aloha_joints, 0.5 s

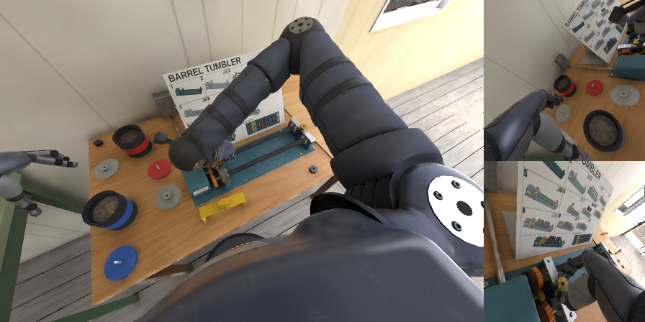R joints 98 15 -112 123 72 -104 160, 402 -81 923, 0 1 -100, 63 -78 0, 20, tips 14 28 124, 24 62 125, 6 63 125, -10 43 56, -22 42 51. L joints 63 87 -53 129 88 -62 13, 430 300 1040, 0 0 -100, -87 50 0, 96, tips 15 12 123, 21 -106 124, 4 -106 125, -13 -107 122, -28 -104 102. Torso joints 691. Base. Camera 112 -30 1387, 47 -22 -85, -43 -90 0
[1.099, 1.520, -0.923, 2.245, 1.527, -1.090, 0.223, 1.00, 0.015, 0.012, 0.123, 0.021, -0.106, 0.124, 0.004, -0.106, 0.125, -0.013, -0.107, 0.122, -0.028, -0.104, 0.102, 1.712, 0.261, -1.949, 2.150, 1.265, -1.811, 2.786, 0.21, 0.014, 0.028, 0.124, 0.024, 0.062, 0.125, 0.006, 0.063, 0.125, -0.010, 0.043, 0.056, -0.022, 0.042, 0.051, 0.691, 0.000, 0.000, 0.000]

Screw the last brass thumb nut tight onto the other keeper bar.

[1.101, 1.520, -0.922, 2.248, 1.527, -1.094, 0.226, 1.00, 0.015, 0.012, 0.123, 0.021, -0.106, 0.124, 0.004, -0.106, 0.125, -0.013, -0.107, 0.122, -0.028, -0.104, 0.102, 1.771, 0.319, -2.018, 2.262, 1.098, -1.687, 2.556, 0.29, 0.014, 0.023, 0.124, 0.024, 0.067, 0.125, 0.006, 0.068, 0.125, -0.011, 0.042, 0.056, -0.021, 0.041, 0.051, 0.690, 0.000, 0.000, 0.000]
